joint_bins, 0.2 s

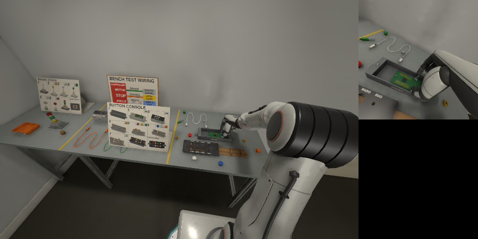R joints 14 20 112 -113 -22 123, 682 -50 924, 6 19 -98, 100 -2 5, 31, tips 20 31 176, 21 103 178, 9 64 89, -14 60 80, -31 59 73. Torso joints 503. Base. Head 8 41. Camera 26 168 1578, 75 11 -66, 14 -99 0

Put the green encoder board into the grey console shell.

118 108 151 165 151 82 89 129 118 128 128 136 128 128 128 134 128 125 135 128 125 132 128 128 128 128 128 128
